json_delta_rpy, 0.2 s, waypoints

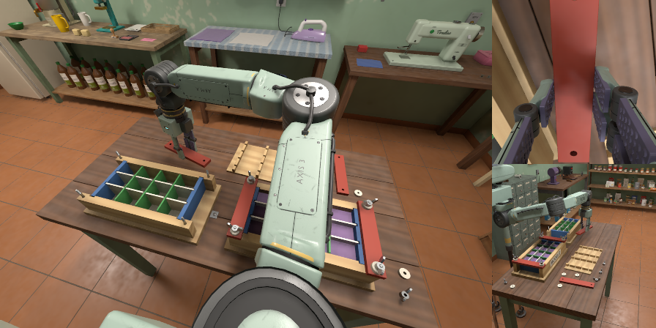R 647 349 88, 0 0 -100, 96 -28 0, 35. Base. Camera 233 21 547, 65 18 -74, 27 -96 0

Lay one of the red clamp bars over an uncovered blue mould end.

{"arm": {"position": {"x": -21.3, "y": 25.8, "z": 38.5}, "rotation": {"roll": 0.0, "pitch": 0.0, "yaw": -9.4}, "grip": 0.22}, "base": {"forward": -0.2, "left": -0.1, "turn_left": 0.0}}
